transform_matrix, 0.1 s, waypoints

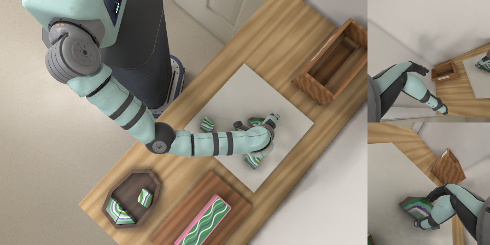R 597 -231 34, 0 0 -100, 61 79 0, 56, tips 13 5 105, 18 74 105, 4 74 105. L 478 15 499, 0 0 -100, -100 0 0, 81, tips 13 10 103, 18 -89 104, 3 -90 105. Base. Camera 356 -422 1041, -4 14 -99, 98 21 -1
right matrix: -0.793 0.610 -0.003 0.597 0.610 0.793 0.004 -0.231 0.005 0.001 -1.000 0.034; gripper: 0.056; thumb: 0.013 0.005 0.105; index: 0.018 0.074 0.105; middle: 0.004 0.074 0.105
left matrix: 0.001 -1.000 -0.005 0.478 -1.000 -0.001 0.001 0.015 -0.001 0.005 -1.000 0.499; gripper: 0.081; thumb: 0.013 0.010 0.103; index: 0.018 -0.089 0.104; middle: 0.003 -0.090 0.105
base: 0.000 0.000 0.000

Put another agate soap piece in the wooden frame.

right matrix: -0.793 0.610 -0.003 0.597 0.610 0.793 0.004 -0.232 0.005 0.001 -1.000 0.033; gripper: 0.042; thumb: 0.013 0.014 0.105; index: 0.018 0.065 0.105; middle: 0.004 0.065 0.105
left matrix: 0.001 -1.000 -0.001 0.478 -1.000 -0.001 0.001 0.015 -0.001 0.001 -1.000 0.499
